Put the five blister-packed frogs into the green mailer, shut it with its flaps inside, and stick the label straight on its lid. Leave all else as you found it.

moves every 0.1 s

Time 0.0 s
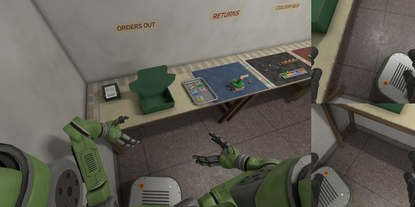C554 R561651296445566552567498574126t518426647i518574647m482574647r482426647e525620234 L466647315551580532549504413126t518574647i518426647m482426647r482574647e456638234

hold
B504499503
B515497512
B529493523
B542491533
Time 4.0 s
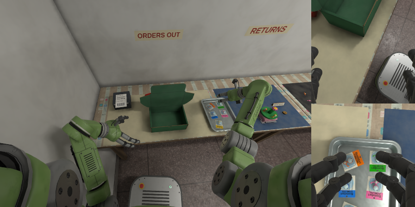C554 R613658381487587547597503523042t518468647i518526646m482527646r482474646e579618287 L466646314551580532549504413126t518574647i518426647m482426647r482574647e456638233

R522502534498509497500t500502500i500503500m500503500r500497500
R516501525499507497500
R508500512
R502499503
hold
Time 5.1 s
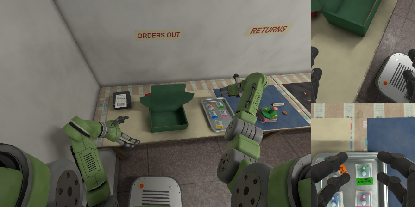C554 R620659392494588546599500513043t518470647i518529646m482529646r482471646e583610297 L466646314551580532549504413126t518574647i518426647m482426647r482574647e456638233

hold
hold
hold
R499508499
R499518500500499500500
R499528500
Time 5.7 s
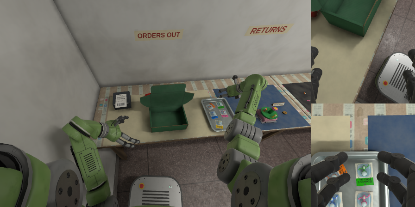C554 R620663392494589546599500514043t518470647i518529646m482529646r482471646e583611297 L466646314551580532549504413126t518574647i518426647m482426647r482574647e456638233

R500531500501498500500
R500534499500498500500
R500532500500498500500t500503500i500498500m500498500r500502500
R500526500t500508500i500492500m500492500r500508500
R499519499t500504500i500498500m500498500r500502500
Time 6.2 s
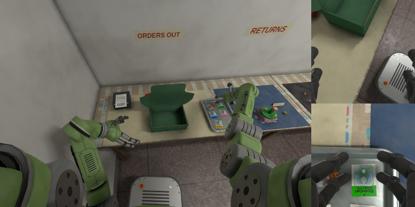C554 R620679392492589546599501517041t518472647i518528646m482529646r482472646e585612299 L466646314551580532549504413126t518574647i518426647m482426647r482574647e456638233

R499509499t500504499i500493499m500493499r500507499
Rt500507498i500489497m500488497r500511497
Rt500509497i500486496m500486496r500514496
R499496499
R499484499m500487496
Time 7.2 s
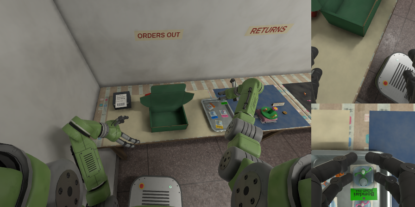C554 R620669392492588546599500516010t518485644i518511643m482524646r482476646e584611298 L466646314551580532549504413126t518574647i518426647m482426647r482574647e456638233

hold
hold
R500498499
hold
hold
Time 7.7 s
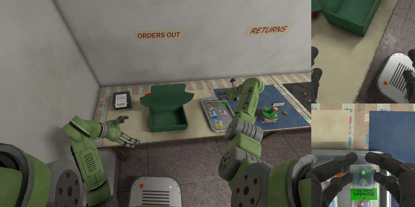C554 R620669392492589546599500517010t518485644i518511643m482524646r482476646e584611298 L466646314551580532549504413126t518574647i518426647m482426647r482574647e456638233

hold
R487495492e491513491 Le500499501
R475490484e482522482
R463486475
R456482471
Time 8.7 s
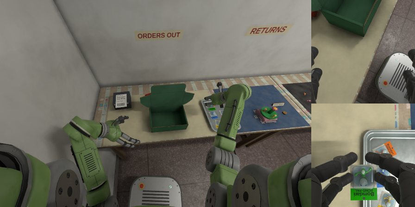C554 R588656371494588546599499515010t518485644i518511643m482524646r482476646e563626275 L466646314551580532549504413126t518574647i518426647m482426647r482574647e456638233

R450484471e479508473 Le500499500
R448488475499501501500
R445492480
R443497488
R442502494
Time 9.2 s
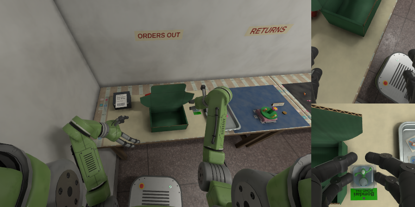C554 R561651360494589546599500514010t518485644i518511643m482524646r482476646e554629262 L466646315551580532549504413126t518574647i518426647m482426647r482574647e456638234

R441506499499501501500
R442508502
R443509503
R443509503e488504506 Le500499500
R442508503
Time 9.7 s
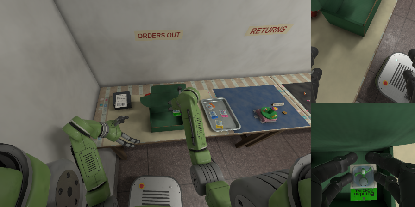C554 R531655360494589545599500512010t518485644i518511643m482524646r482476646e547629262 L466646315551580532549504413126t518574647i518426647m482426647r482574647e456637233

R444511502500501500500
R452519502
R462530501
R478542500
R493547499
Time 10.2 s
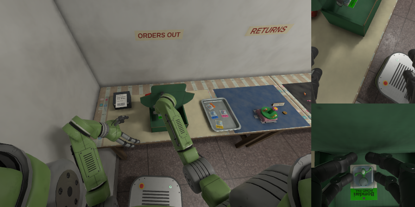C554 R509668361496589545599499511010t518485644i518511643m482524646r482476646e542631265 L466646315551580532549504413126t518574647i518426647m482426647r482574647e457637233

R501542499
R502531499
R502516499t500497501i500505501m500491498r500509498
Rt500490502i500513503m500499500r500501500
Rt500487502i500517503m500505500r500495500
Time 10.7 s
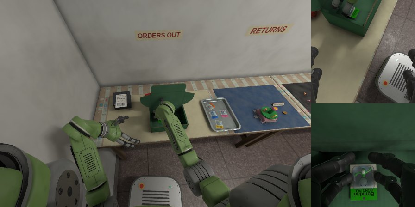C554 R509681361495589545599500512023t518479645i518518645m482524646r482476646e543634263 L466646314551580532549504413126t518574647i518426647m482426647r482574647e457637233

Rt500489502i500514503m500506501r500494501
Rm500506500r500494500
Rm500503500r500497500
Ri500502500
hold
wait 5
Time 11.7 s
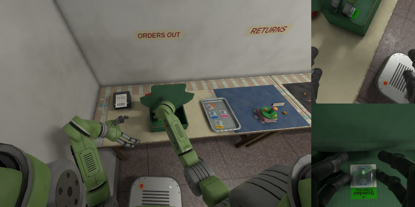C554 R509681361495589545599500512043t518471647i518530647m482530646r482470646e543634263 L466646315551580532549504413126t518574647i518426647m482426647r482574647e457637233

R501485499
R501470499
R502456499
R507452498
R524459498500497500500
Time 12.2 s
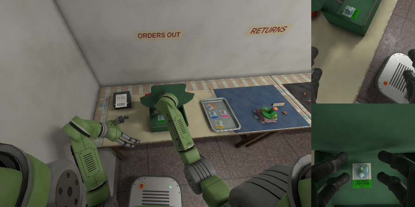C554 R510666361495589545599500512043t518471647i518530647m482530646r482470646e543630264 L466646314551580532549504413126t518574647i518426647m482426647r482574647e457637233

R542474497499495500500
R553488495499494500500
R556494495499494500500
R557498495499493499500
R557498495499493499500
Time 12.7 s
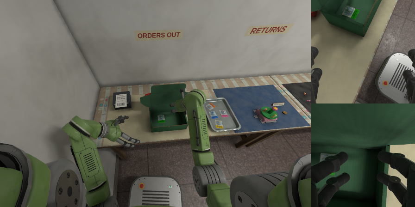C554 R535659360489589543597501522043t518471647i518530647m482530646r482470646e549629261 L466646315551580532549504413126t518574647i518426647m482426647r482574647e456637233

R557498495500493499500
R557498497500494500500
R556500501500494499500
R555502507499493499500
R554504514499493499500
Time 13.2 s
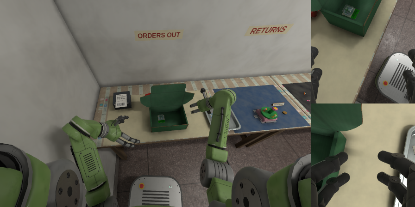C554 R567659361484590541593501536043t518471647i518530647m482530646r482470646e556628264 L466646315551580532549504413126t518574647i518426647m482426647r482574647e456637233

R551506521500493500500
R547509528500493499500
R544510533500493499500
R541511535501494499500
R539510534501494499500
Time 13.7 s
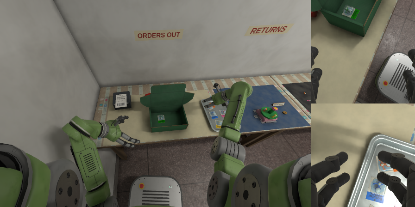C554 R591664377478590538588501548043t518471647i518530647m482530646r482470646e569622283 L466646314551580532549504413126t518574647i518426647m482426647r482574647e456637233

R532508529501495499500
R524505522501497499500
R512503511
hold
hold
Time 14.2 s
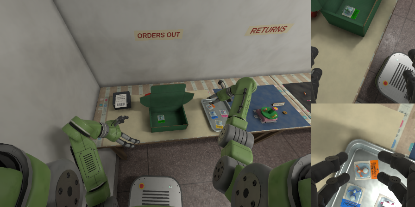C554 R599667385477590537586500551043t518471647i518530647m482530646r482470646e577615293 L466646314551580532549504413126t518574647i518426647m482426647r482574647e456637233

R498499499500500500500
hold
hold
hold
hold
hold
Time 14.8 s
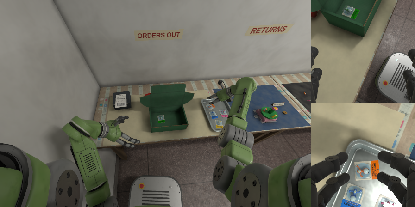C554 R599667385477590537586501551043t518471647i518530647m482530646r482470646e577615293 L466646314551580532549504413126t518574647i518426647m482426647r482574647e456637233

R498498499
hold
hold
hold
R499509499501499500500
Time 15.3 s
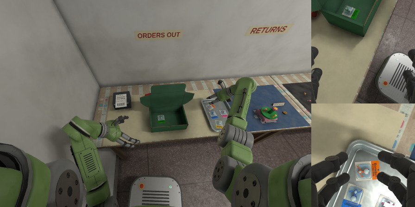C554 R599666385477590537586501551043t518471647i518530647m482530646r482470646e577615293 L466646314551580532549504413126t518574647i518426647m482426647r482574647e456637233

R499519499501498500500
R499529499500497499500
R499530500500497499500t500503500i500497500m500497500r500503500
R499527500t500509500i500491500m500492500r500508500
R500519499501499500500t500506500i500495500m500495500r500505500
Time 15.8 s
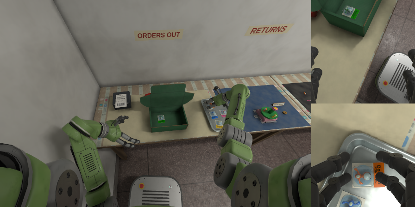C554 R598681385476590536584500555033t518476647i518525647m482526647r482474647e577617294 L466646314551580532549504413126t518574647i518426647m482426647r482574647e456637233

R499510498t500504499i500493499m500493499r500507499
R499503498t500505498i500490497m500489497r500511497
Rt500507497i500488496m500487496r500514496
R499498499
R499486500t500503499
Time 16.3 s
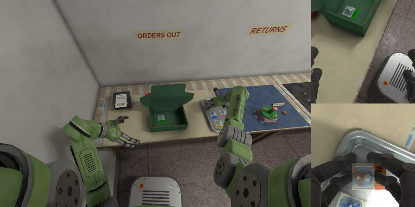C554 R598682385476590537583500555013t518484644i518513643m482524646r482476646e577618294 L466646314551580532549504413126t518574647i518426647m482426647r482574647e456637233

R500472500
R500465499
R499469498
R499480499
R499492499
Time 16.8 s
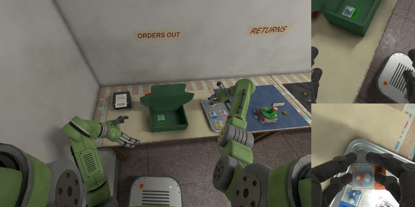C554 R598669385476590537583500555011t518484644i518512643m482524646r482476646e577615294 L466646314551580532549504413126t518574647i518426647m482426647r482574647e456637233

hold
hold
hold
hold
hold
R491492491500501499500
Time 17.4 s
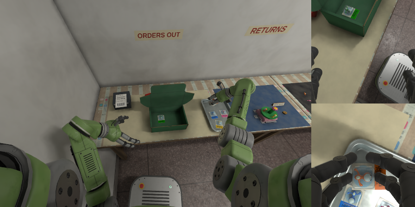C554 R598669385476590537583500555011t518484644i518512643m482524646r482476646e577615294 L466646314551580532549504413126t518574647i518426647m482426647r482574647e456637233

R482485482500503499500
R472478473500506500500
R467473468500507500500
R464471465499507500500
R464471465499508501500
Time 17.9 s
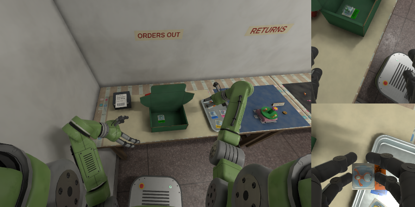C554 R585658372481590539588499547011t518484644i518512643m482524646r482476646e567621279 L466646314551580532549504413126t518574647i518426647m482426647r482574647e456637233

R464472465499508501500
R463473466500508501500
R458477470500508501500
R453484476500509501500
R448495487499509501500e483504479
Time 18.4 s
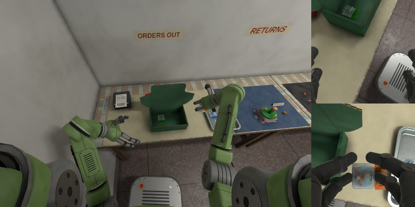C554 R566646356486590542594499533011t518484644i518512643m482524646r482476646e555622262 L466646315551580532549504413126t518574647i518426647m482426647r482574647e456637233

R446506497500509501500e486506487
R447515507500508501500e489509496 Le500500501
R450520512500508501500
R451522515501507501500
R453524514501507501500
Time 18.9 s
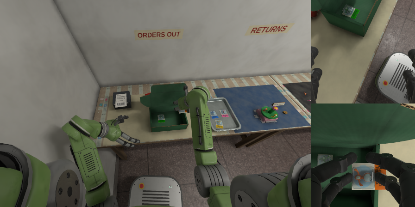C554 R536654360493589544599499517011t518484644i518512643m482524646r482476646e549625260 L466645314551580532549504413126t518574647i518426647m482426647r482574647e456637233

R462531511501506501500
R473540508501504501500
R486547504
R496548500501500500500
R501540499
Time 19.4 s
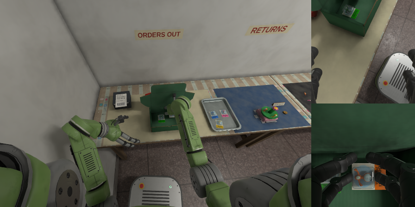C554 R527673363495589545599500512011t518484644i518512643m482524646r482476646e547629261 L466645315551580532549504413126t518574647i518426647m482426647r482574647e457637233

R502529498i500501500r500512496
R501515499t500497501i500505502m500492498r500508498
Rt500491502i500512503m500499500r500500499
Rt500487502i500516503m500505500r500495500
Rt500489502i500513503m500506501r500494501
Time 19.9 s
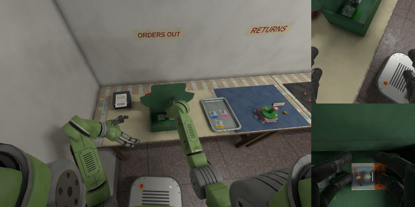C554 R527681363495589545599500512034t518474646i518524646m482526646r482473646e547631260 L466645315551580532549504413126t518574647i518426647m482426647r482574647e457637233

Rt500494501i500508501r500495501
Rr500498500
hold
Rm500501500
hold
hold
hold
R501500499
hold
R501500499
R501500499m500501500
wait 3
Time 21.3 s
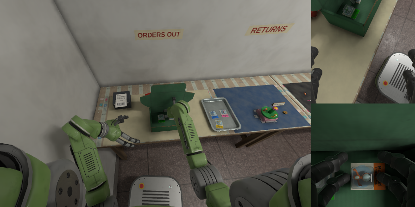C554 R527681363495589545599500512042t518471647i518529646m482529646r482471646e547631260 L466645315551580532549504413126t518574647i518426647m482426647r482574647e457637233

R500486499e500492500 Le501495497
R501470499
R501454499
R505449496
R517449492
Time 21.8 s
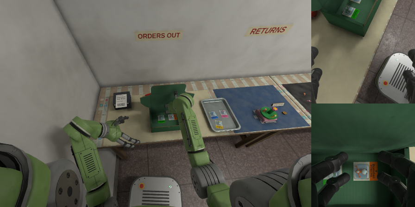C554 R529664362495589546599500512042t518471647i518529646m482530647r482471646e547628260 L466647315551580532549504413126t518574647i518426647m482426647r482574647e457637233

R532459487499501500500
R546475487
R555487492
R558497498
R558500502
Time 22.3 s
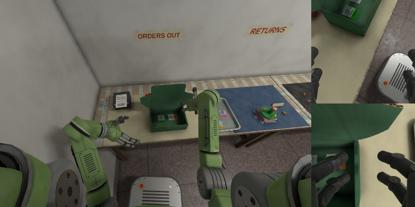C554 R554655359495589545599500511042t518471647i518529646m482530647r482471646e551625258 L466647315551580532549504413126t518574647i518426647m482426647r482574647e457637233

R558503504499501500500
R558504505
R558504505500501499500e515502516 Le500499500
R558504505500501499500
R558503505
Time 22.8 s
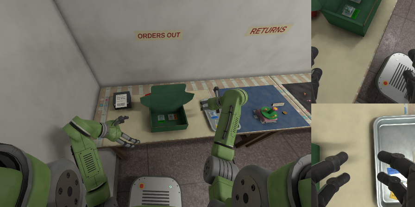C554 R581657362495590544599501511042t518471647i518529646m482530647r482471646e559624266 L466646315551580532549504413126t518574647i518426647m482426647r482574647e457636232

R557503505500501499500
R557505506500501499500
R556508509
R553512514500501499500
R548516517
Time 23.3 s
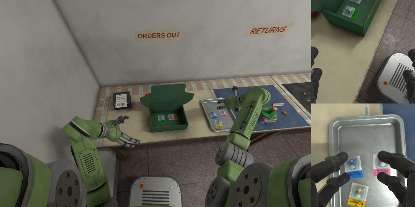C554 R613662368495590543600501510042t518471647i518529646m482530647r482471646e572620277 L466646314551580532549504413126t518574647i518426647m482426647r482574647e457636232

R538517517500501499500
R526514515
R512507509
R503502503
hold
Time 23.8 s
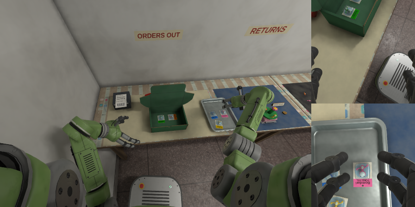C554 R623667374495590543600501509043t518471647i518529646m482530647r482471646e580617284 L466646314551580532549504413126t518574647i518426647m482426647r482574647e456636232

R498498499
R498500499
R498509500
R498519500
R498526500
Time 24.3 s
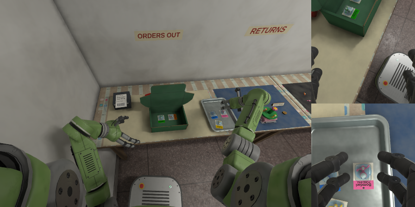C554 R622671374496590543600500509043t518471647i518529646m482530647r482471646e580618284 L466646314551580532549504413126t518574647i518426647m482426647r482574647e457636232

R498529500t500503500i500498500m500497500r500502500
R498526499t500508500i500492500m500492500r500508500
R498519499t500506500i500495500m500494500r500505500
R499509499t500504499i500493499m500494499r500506499
Rt500507498i500489497m500489497r500511497
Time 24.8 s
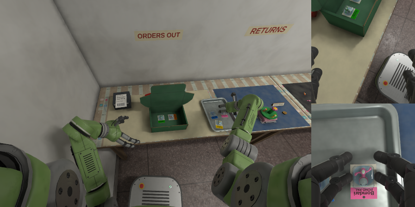C554 R622683374496590543600500509030t518477646i518523646m482524647r482475646e579620284 L466646314551580532549504413126t518574647i518426647m482426647r482574647e456636232

R499500499t500508497i500487496m500486496r500514496
R499497499m500487496
R499485499t500503499
R499472499i500499500
R499465500
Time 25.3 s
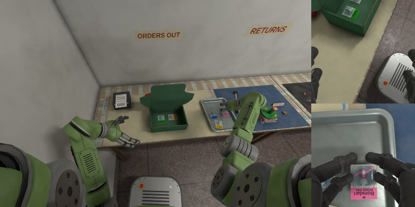C554 R622677374496590544600500509010t518485644i518511643m482523646r482477646e579619284 L466646314551580532549504413126t518574647i518426647m482426647r482574647e456636232

R499469499
R499479499
hold
hold
hold
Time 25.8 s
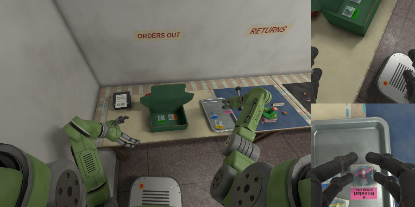C554 R622669374496590544600500509010t518485644i518511643m482523646r482477646e579617284 L466646314551580532549504413126t518574647i518426647m482426647r482574647e457636232

hold
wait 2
R487496495500500499500
R474493491e483512488 Le500499501
R460491487499500500500
R452489484
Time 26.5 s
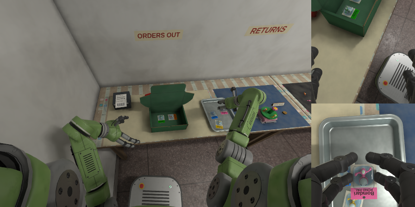C554 R610666370497590543600500509010t518485644i518511643m482523646r482477646e573621279 L466646314551580532549504413126t518574647i518426647m482426647r482574647e456636232

R447488482499499500500
R446488482499499500500
R447488483
R448489483
R447490483499499501500
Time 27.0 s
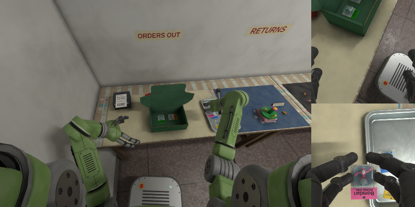C554 R584661361497591542600499509010t518485644i518511643m482523646r482477646e560624266 L466646314551580532549504413126t518574647i518426647m482426647r482574647e457636232

R446491484498499501500
R446492486e485503483 Le500499500
R446494488
R445497490499499501500
R444498492498499501500
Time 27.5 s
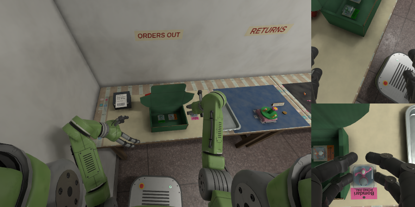C554 R556658354497592540599499510010t518485644i518511643m482523646r482477646e552625257 L466646315551580532549504413126t518574647i518426647m482426647r482574647e457636232

R444500494
R444501495
R444502495
R445501495499499500500
R445502495
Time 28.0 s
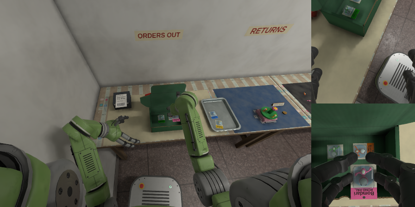C554 R527658352497592539599499511010t518485644i518511643m482523646r482477646e548624256 L466646315551580532549504413126t518574647i518426647m482426647r482574647e457636232

R447504496499500501500
R456517496499500501500
R468530497
R483542497
R495546498
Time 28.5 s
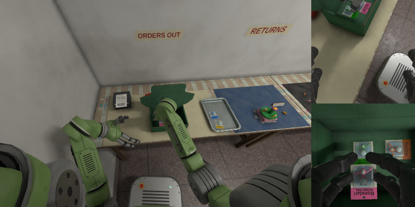C554 R510670350497593537599499511010t518485644i518511643m482523646r482477646e545625258 L466646315551580532549504413126t518574647i518426647m482426647r482574647e457636232

R501539499
R502528499r500512497
R502515499t500496501i500504501m500492498r500507498
Rt500490502i500512503m500500499r500499500
Rt500486503i500517504m500506501r500494501
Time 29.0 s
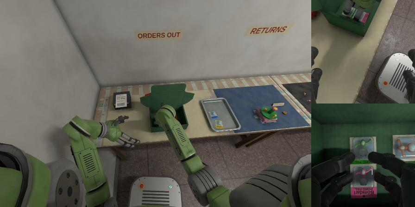C554 R510682350496593537599500511018t518481645i518515644m482523646r482476646e545628257 L466646315551580532549504413126t518574647i518426647m482426647r482574647e457636232

Rt500489502m500507501r500493501
Ri500511502m500506501r500494501
Ri500505500m500503500r500497500
Ri500502500
hold
Rm500499500r500501500
hold
